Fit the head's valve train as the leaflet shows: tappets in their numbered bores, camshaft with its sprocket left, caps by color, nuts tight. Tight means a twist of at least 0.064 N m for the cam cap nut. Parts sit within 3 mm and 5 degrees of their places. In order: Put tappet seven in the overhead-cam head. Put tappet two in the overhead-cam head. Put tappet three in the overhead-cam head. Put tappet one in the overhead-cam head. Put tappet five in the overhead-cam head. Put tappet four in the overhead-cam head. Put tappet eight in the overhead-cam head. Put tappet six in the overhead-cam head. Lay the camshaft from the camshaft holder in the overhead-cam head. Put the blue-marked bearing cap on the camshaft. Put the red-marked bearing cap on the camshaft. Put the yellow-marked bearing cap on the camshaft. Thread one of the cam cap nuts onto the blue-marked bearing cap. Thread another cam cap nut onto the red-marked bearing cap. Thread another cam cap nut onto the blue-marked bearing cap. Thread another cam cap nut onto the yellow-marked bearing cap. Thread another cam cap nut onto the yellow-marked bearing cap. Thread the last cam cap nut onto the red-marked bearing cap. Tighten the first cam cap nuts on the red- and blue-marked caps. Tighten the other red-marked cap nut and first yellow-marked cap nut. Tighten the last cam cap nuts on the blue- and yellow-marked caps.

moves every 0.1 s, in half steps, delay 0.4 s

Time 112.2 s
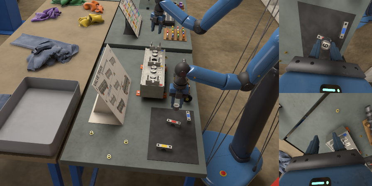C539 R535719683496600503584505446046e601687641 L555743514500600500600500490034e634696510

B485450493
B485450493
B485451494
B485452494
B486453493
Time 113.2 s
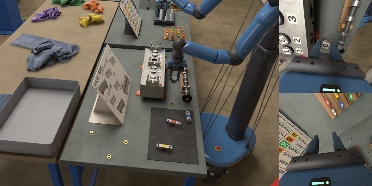C539 R547719745496600503582505442046e610687700 L559743575500600500599500485034e637696567

B489466495
B491469496
B492472497
B493475497
B494479497
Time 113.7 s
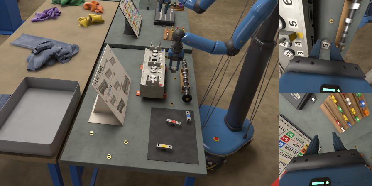C539 R552719772496600503580505441046e615687725 L561743602500600500599500483034e639696592

B495483497
B496487498
B497491499
hold
hold
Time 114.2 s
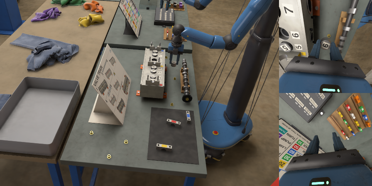C539 R556719788496600503580505440046e619687741 L562743617500600500598500482034e641696608

hold
hold
hold
hold
L495478502
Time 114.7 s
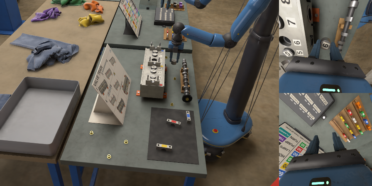C539 R558719794496600503579505439046e620687745 L563742623500600500598500482034e642696612

L483458501500498500500
L458452504500496500500
L435458507500494500500
L427472509500494500500
L427488509500494500500
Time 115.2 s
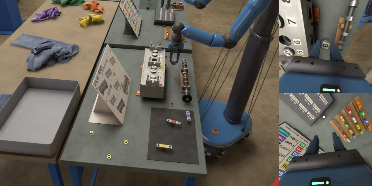C539 R558719793496600503579505439046e620687745 L563741623500600500598500482034e641695612

L418498508500492500500
L414502508500492500500
L433510506501494502500
L460516505
L484512503501498502500
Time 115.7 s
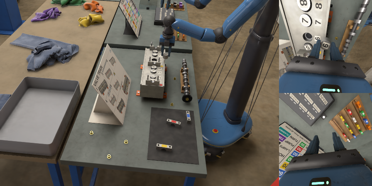C539 R557719793496600503579505439046e620687745 L546732625500600500599500487034e624687614

hold
hold
hold
L498506496
L498514495
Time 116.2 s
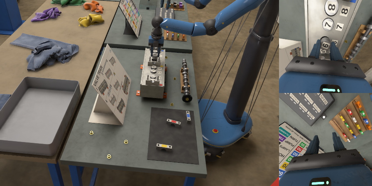C539 R557719793496600503579505439046e620687745 L531735626501600500600499492034e610677616

L498516496
L499518498
L500522500
L502524499
L502516499
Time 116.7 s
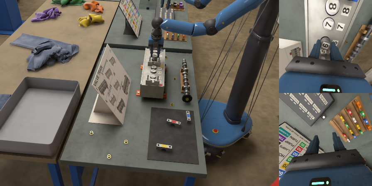C539 R558719793496600503579505439046e620687745 L531737626500600500600500492034e610676616

hold
hold
hold
hold
L500500500500500500514
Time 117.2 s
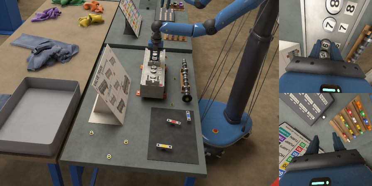C539 R558719793496600503579505439046e620687745 L531742625500600500600500492034e610676616

L500500500500500500512
hold
hold
hold
hold
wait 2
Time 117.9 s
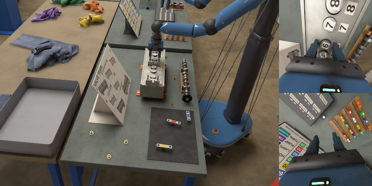C539 R558719793496600503579505439046e620687745 L531742625500600500600500492048e610676616

R506504475500498500504 L505484496500506500500
R511510447500494500500 L509470491500516500504
R515516416503490503500 L517470479500532500500
R519520395504488505500 L527476468500546500500
R523522385502488504500 L534478458500558500500
R522522383501488502500 L537478455500566500500
R522524383500488500500 L539482454500572500500
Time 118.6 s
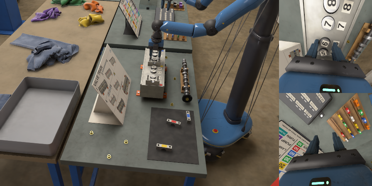C539 R558720789496600503580505440046e622689742 L531740625500600500599500488046e611677615

R522526383497488499500 L541488453499574498500
R524526382497488497500 L541494453497574499500
R524524382496488495500 L540498452498574501500
R523524380497486493500 L540506452500574500500
R523524380497486493500 L540510453499576498500
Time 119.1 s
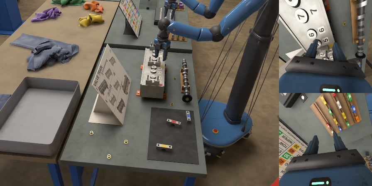C539 R564726757493600505587509451050e636698725 L541733614499600501576501435050e620685610

R523526380498488495500 L540514452499576498500
R523526380498488496500 L540518452499574498500
R523524380497488499500 L540522453500574500500
R523524380497488499500 L540522453500576500500
R523524380497486499500 L540522452500576500500
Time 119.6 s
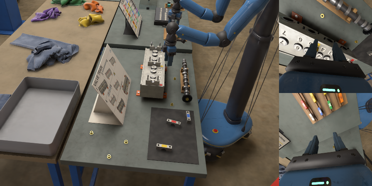C539 R571733724497600503592504461050e648700716 L552733601500600500515500401050e630691605

R521526381497486499500 L540522452498574501500
R521526381497488497500 L540524452498574501500
R520524379497488497500 L540524452499574498500
R520524379497488499500 L540524453499574498500
R521524381497488499500 L539526454500574500500
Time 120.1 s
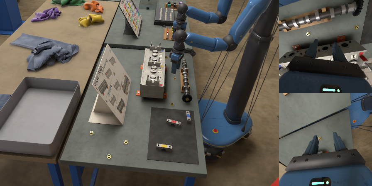C539 R577740692498600502596502473050e652701713 L563739587500600501447501415050e640695602

R521524385497488499500 L537528455500570500500
R519524395497488499500 L535528460498562501500
R513526422497492499500 L526530471498548501500
R508526450497496499500 L518528481500532500500
R503516477 L509516490500516500500
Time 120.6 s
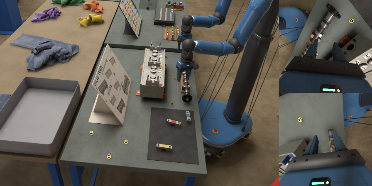C539 R584747659500600501599501484050e647700706 L573746574500600501405500470050e648698600

hold
hold
R500500500 L501500502
R500502500501500502500 L501502502499500503500
R502506499501498513500 L503506501500500511500
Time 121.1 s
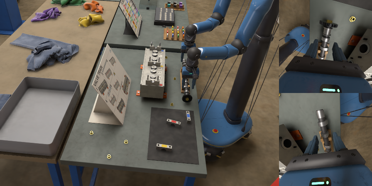C539 R587753641500600500600500491050e643698698 L580753567500600501400500509050e653699599

R502510499502498523500 L504512500503500521500
R503518501502498530500 L508518499502498530500
R503524501502498530500 L507524501501498532500
R499532503503500521500 L501530502501500522500
R492538501 L494536501501500508500
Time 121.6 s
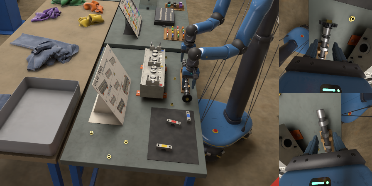C539 R587754641496600500600504491050e644698699 L580754567496600500400496509050e655699600

R489538500499500503500 L489538500
R488532499 L488534499
R494520501 L494520501
hold
L503498501
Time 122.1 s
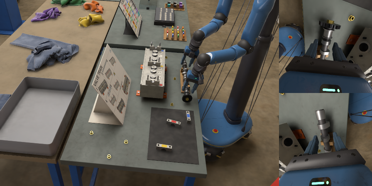C539 R587762642476597502597524492050e649700703 L581761567476597502403476508050e664701604

R503498501500500500473 L503498501499500503473
hold
L500500500500500500500
hold
L500500500
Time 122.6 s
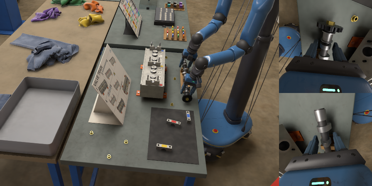C539 R585766642476597502597524492050e649700703 L579766567476597502403476508050e663700603

hold
hold
hold
R500482500 L500484500
R500466500 L500466500
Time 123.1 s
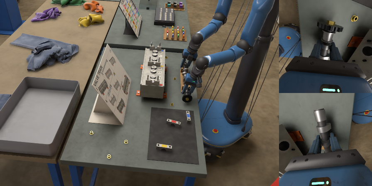C539 R585766642476597502597524492031e649700703 L579766567476597502403476508031e664701604

R499452498 L497450497
R500442500 L497448499
R496442500500500500500 L494442501499500498500
R485446500499500498500 L485440500
R466446498499500494500 L464440498498500495500
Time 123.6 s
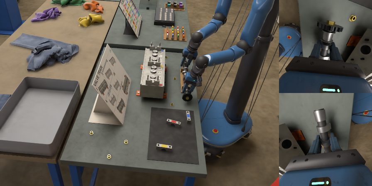C539 R585763641477597502597524492031e649700703 L579763567476597502403476508031e664701604

R448442497498500490500 L446440496499500492500
R439440496499500487500 L435436496500500489500
R437440497499500487500 L433436497499500487500
R439438497498500490500 L435434496498500490500
R440436498498500490500 L437434497498500490500
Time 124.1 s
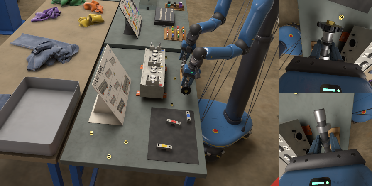C539 R580749641480598502598520492031e646699700 L574749567480598502402480508031e659700601

R443436499500500489500 L438434499498500490500
R441438500500500489500 L438436499498500490500
R438444499498500490500 L436442498498500490500
R436450500499500492500 L434448499499500492500
R435464503499500494500 L435462503
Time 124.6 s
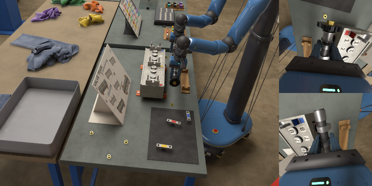C539 R562734640492600501599508491031e629693690 L555734566492600501401492509031e636692594

R437478506 L437476506499500498500
R440488507 L438486508
R444494507 L443492506
R463510506 L462508504
R484524503 L484522503
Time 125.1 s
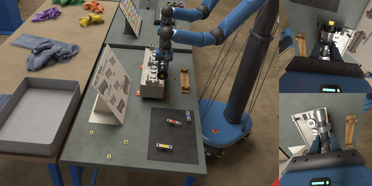C539 R543723640500600501600500491031e611681683 L537724566500600501400500509031e614678590

R499530503 L498528501
R504524500 L503522501
R507512501 L504508500
L504496500
hold
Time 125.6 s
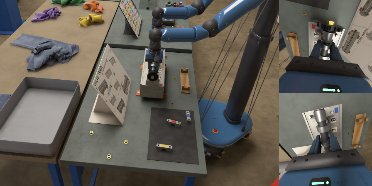C539 R532728641501600500600500491031e601672681 L525728567501600501400501509031e603665588

hold
R505496502 L507492501
R505500502 L509498500
R505506502 L507502501
R503508503 L505504502
R503508503 L505506502
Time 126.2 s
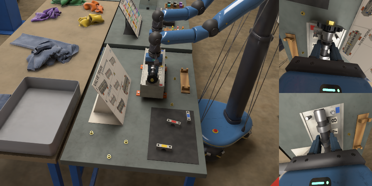C539 R532732641500600500600500491031e602673682 L525732567500600501400500509031e602665588

R503506503 L505506502
R503504501 L504504500
R503502501 L503500501
hold
hold
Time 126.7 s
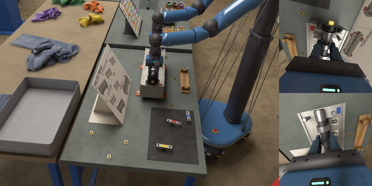C539 R532735641500600500600500491031e602673682 L526735567500600500400500509031e603666588

R503498503500500500515 L504496500498500501514
R503498503500500500513 L504498500498500501513
hold
hold
hold
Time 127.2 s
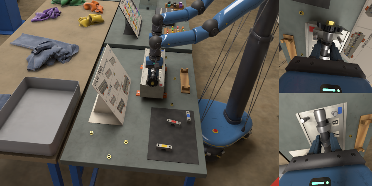C539 R532738641500600500600500491031e601673681 L526738567500600501400500509031e602665588

L503500503
hold
hold
hold
hold
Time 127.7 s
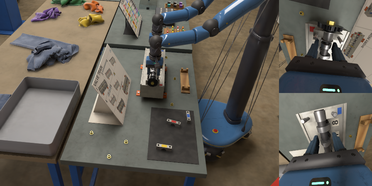C539 R532738641500600500600500491045e601672681 L526737567500600500400500509044e602665588

hold
hold
hold
R502498499 L502498499
hold
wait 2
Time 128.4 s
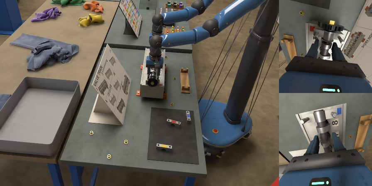C539 R533738641500600500600500491044e601672681 L526737567500600500400500509044e602665589

R500472500 L499486507
R500442500 L498474516500498500540
R503414501 L498470521500498500540
R505404502 L497472523500498500540
R510418502500502500500 L496476530500496500537
R522444505 L495482537500494500500
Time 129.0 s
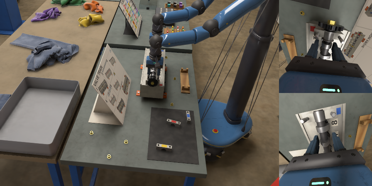C539 R533736641500600501600500491044e602673682 L526736568500600500400500509044e603666589

R549470511497502503500 L498484540500494500500
R575490517494504507500 L504484542500494500500
R586514525494506507500 L514484540501492502500
R584532535496506506500 L522486540501490502500
R582552551498506501500 L532488536500490500500
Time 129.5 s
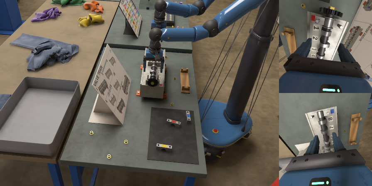C539 R534716642499600500600501491044e603674682 L525730574500600500400500506088e603668593

R578564566502508495500 L538488531500492500500
R569568576505508491500 L547488527500490500500
R559568583506508489500 L552490523500490500500
R546566587505506491500 L545492517502492499500
R535562587503506497500 L538492511502494499500
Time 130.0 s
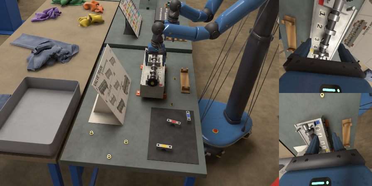C539 R554718649493600496599506486044e623691692 L528726585499600500400499498090e609675598

R526548572 L533494505500496500500
R517532552500502500500 L528496503500496500500
R507516525 L516498502
L504498500
R500500500
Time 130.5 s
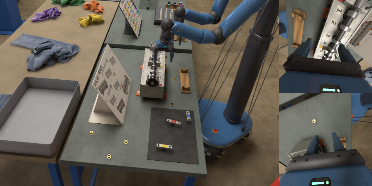C539 R570736671500600500598500480044e641699707 L541723591498600500401498489090e619684601

hold
hold
hold
B501504496
B502515485
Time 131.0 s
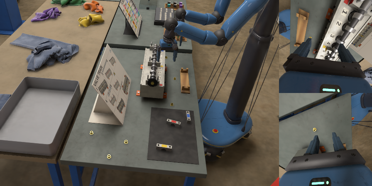C539 R574742680500600500598500478044e646700710 L545722592498600500401498487090e623686602

B504529471
B506541460
R499498489503502501500 B508548454
B509549452
B508543456
